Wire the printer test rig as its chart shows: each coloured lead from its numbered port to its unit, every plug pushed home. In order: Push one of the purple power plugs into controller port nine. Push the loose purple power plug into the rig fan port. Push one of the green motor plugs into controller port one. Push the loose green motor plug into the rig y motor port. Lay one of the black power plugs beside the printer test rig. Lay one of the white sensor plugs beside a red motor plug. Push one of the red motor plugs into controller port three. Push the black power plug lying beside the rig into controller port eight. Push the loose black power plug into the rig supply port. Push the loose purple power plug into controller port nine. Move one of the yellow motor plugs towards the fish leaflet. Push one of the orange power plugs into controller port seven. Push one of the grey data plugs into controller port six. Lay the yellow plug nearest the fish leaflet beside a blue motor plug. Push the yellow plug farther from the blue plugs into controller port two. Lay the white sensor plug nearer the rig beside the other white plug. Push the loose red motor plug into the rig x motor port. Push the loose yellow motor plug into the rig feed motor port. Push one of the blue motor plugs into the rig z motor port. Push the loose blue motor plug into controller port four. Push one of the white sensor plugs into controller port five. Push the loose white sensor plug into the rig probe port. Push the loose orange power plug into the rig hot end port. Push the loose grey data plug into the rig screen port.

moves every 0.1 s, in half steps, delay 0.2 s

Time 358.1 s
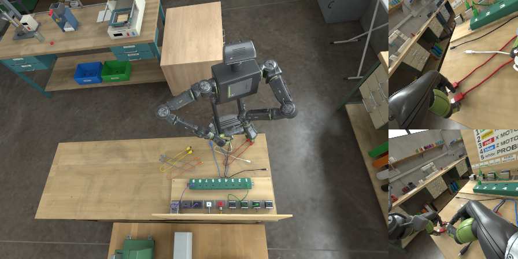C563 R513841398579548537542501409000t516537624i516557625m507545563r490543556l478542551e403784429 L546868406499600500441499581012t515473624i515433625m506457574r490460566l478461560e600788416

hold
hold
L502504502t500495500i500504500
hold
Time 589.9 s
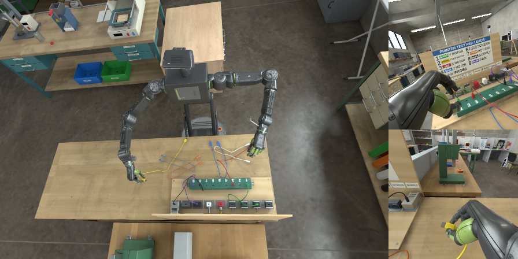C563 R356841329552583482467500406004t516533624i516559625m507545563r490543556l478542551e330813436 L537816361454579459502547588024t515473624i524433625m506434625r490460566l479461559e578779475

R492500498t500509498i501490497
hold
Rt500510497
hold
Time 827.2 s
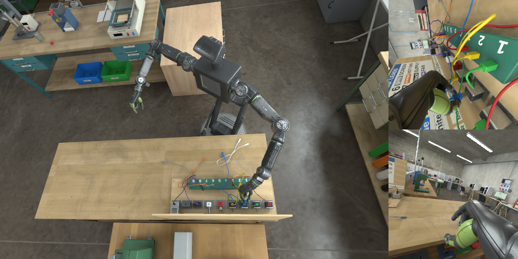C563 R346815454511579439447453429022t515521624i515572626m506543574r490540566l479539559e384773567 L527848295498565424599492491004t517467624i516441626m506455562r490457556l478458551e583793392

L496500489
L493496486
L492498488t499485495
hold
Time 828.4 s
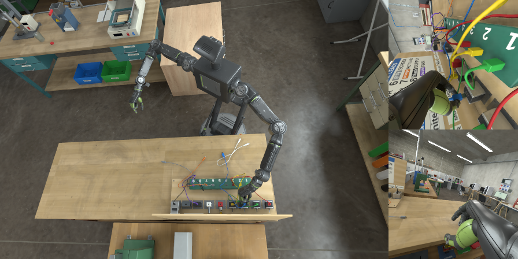C563 R346815453511579439447453429022t515521624i515572626m506543574r490540566l479539559e384773567 L526849291499566425600499497004t515467624i516442626m506455562r490457556l478458551e581795390

hold
hold
L500500502502498502500
L500504502501496504500
L500506502501498504500
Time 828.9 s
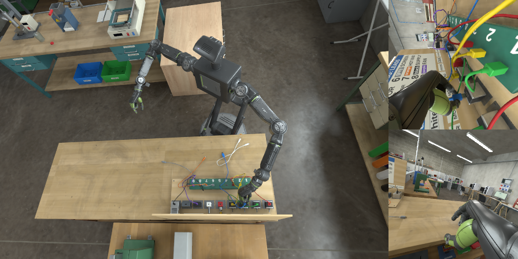C563 R346815453511579439447453429022t515521624i515572626m506543574r490540566l479539559e384773567 L526849291499566425600502500004t515467624i516442626m506455562r490457556l478458551e581795391

L500506502
L504510501
L506510501
Lt502484495i503517494
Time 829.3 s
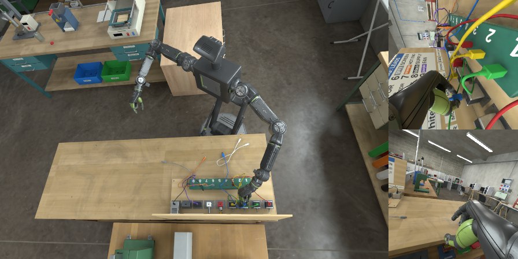C563 R346815453511579439447453429022t515521624i515572626m506543574r490540566l479539559e384773567 L525851291498567426600504501004t515467624i516442626m506455562r490457556l478458551e581796391

Lt502481494i503520492
L504506501t503478492i504523490
Lt503476490i504526488
Lt504473489i506529487
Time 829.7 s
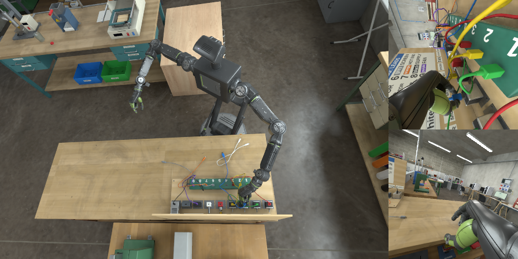C563 R346815454511579439447453430022t515521624i515572626m506543574r490540566l479539559e384773567 L526852292498566425600504501003t514467624i516442626m506455562r490457556l478458551e581797391

Lt504470488i506531485
L505512503
L506520501t504470487
L508526502i506532484
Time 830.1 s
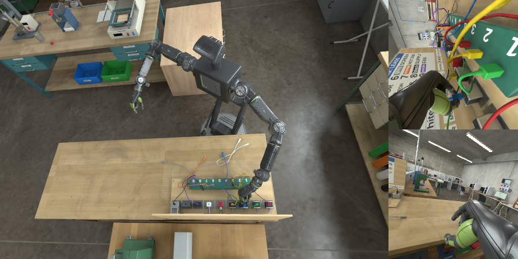C563 R346815454511579439447453429022t515521624i515572626m506543574r490540566l479539559e384773567 L526852292498566425600505501002t514466624i516442626m506455562r490457556l478458551e581797391

L508528502
L508534502
L508538500
L509536498
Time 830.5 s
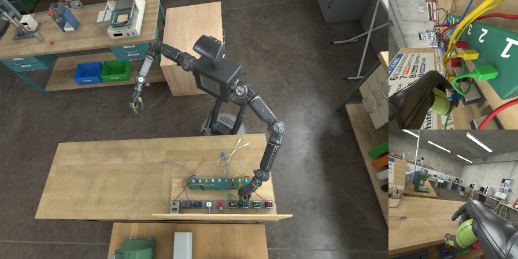C563 R345815454511579439447453430022t515521624i515572626m506543574r490540566l479539559e384773567 L526854292498566425600505501002t511465624i516441626m506455562r490457556l478458551e580799391

L507526497
L505514497
L502500498
L500494498
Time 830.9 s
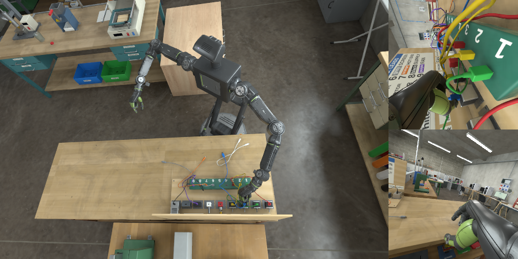C563 R346815454511579439447453430022t515521624i515572626m506543574r490540566l479539559e384773567 L526855292498566425600505501002t510465623i516441626m506455562r490457556l478458551e580800391

L498492498
L500492500
hold
hold
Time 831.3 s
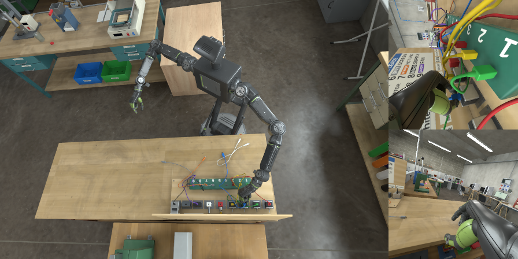C563 R346815453511579439447453429022t515521624i515572626m506543574r490540566l479539559e384773566 L526854292498567426600504501002t513465624i516441626m506455562r490457556l478458551e580798391

L502496500t505474489i505530486m500500501r500500501l500501501
Lt503486495i502516493m500500504r500501502l501502503
Lt502502499i499499498m500501509r500501505l501501505
Lt502507500i499493499m500501506r500502505l501501505
L500494508t502507501i499492500m500500503l500501503
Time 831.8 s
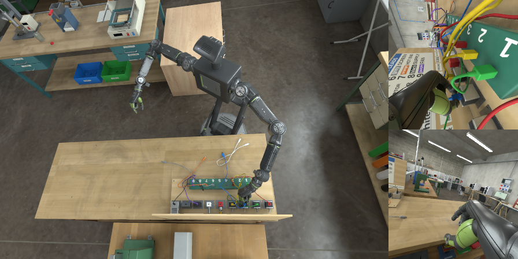C563 R346815453511579439447453429022t515521624i515572626m506543574r490540566l479539559e384773567 L526854292498567426600504501003t513467624i516441626m506456565r490458558l478459553e580798391

L500490518t501506501i499492500m500500502r500500502l500500502
L502480531t500502500i499497500r500500502l500500502
L502470537m500500502r500500502
L502464539t500499500i500501500m500500502r500500502
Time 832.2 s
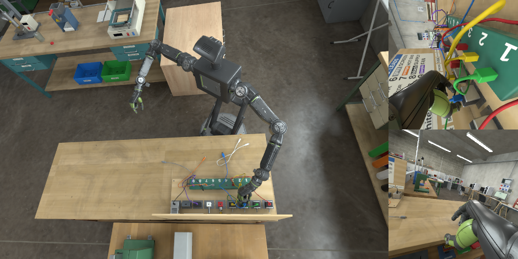C563 R346815453511579439447453429022t515521624i515572626m506543574r490540566l479539559e384773567 L526852295498567426600504501015t515474625i515432625m506456571r490459563l478460557e583795392

L499458533502500502500m500500502r500500502l500500501
L497452522513492507500m500500502
L498446512523486509500r500501501
L499444506528482512500r500501501l501501501
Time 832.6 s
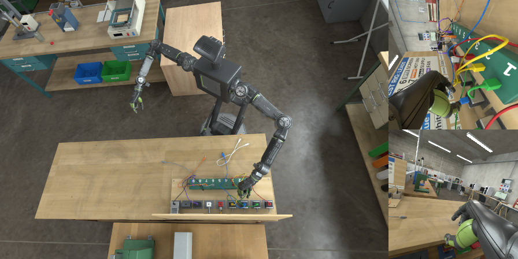C563 R346815454511579439447453429022t515521624i515572626m506543574r490540566l479539559e384773567 L526845301498568426600505502013t515473624i515433625m506456573r490459565l478460559e588789395

L499446506530482514500
L494448511529482516500
L488454520529482516500
L480464528529482518500
